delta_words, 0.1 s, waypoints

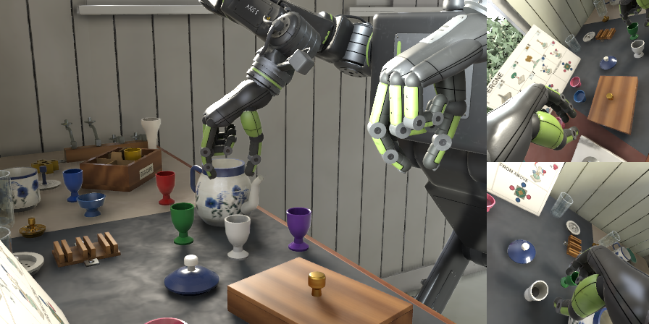R -23 224 838, 0 100 1, -98 0 -21, 27, tips 15 18 124, 15 76 126, 6 43 74, -10 40 66, -21 39 60. L 168 131 533, 0 100 0, 100 0 -5, 13, tips 15 -33 125, 24 -60 125, 6 -61 126, -10 -40 66, -21 -39 60. Base. Camera 363, 0 25 97, 100 1 0

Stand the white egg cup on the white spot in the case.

R right 9 down 26 near 18 tipaway 0 open 1t500500500i500500500m500500500r500500498l499501499 L near 1 tipaway 0 open 1t499500500i500500500m500500500r500500500l500500500 B500501500
